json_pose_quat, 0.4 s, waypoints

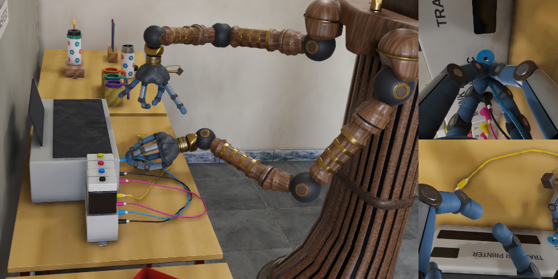R 715 -374 172, 0 0 -100, 70 71 0, 25, tips 0 -23 163, 146 0 158, 0 22 163, -143 0 160. L 835 -165 58, 97 -7 -24, -23 -69 -69, 1, tips 0 11 179, 9 1 179, 0 -10 179, -12 -1 179. Base. Camera 1213 1594 959, -33 -85 -41, -94 32 9
{"right": {"position": [0.715, -0.374, 0.172], "rotation": [0.001, -0.381, -0.925, 0.000], "gripper": 0.025, "thumb": [0.000, -0.023, 0.163], "index": [0.146, 0.000, 0.158], "middle": [0.000, 0.022, 0.163], "ring": [-0.143, 0.000, 0.160]}, "left": {"position": [0.835, -0.165, 0.058], "rotation": [0.214, -0.716, 0.330, -0.577], "gripper": 0.001, "thumb": [0.000, 0.011, 0.179], "index": [0.009, 0.001, 0.179], "middle": [0.000, -0.010, 0.179], "ring": [-0.012, -0.001, 0.179]}, "base": [0.000, 0.000, 0.000]}

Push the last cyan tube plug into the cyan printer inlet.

{"right": {"gripper": 0.026, "ring": [-0.147, 0.000, 0.157]}, "left": {"position": [0.847, -0.167, 0.057], "gripper": 0.000, "thumb": [0.000, 0.003, 0.174], "index": [-0.005, 0.000, 0.171], "middle": [0.000, 0.003, 0.172], "ring": [0.001, 0.000, 0.172]}}
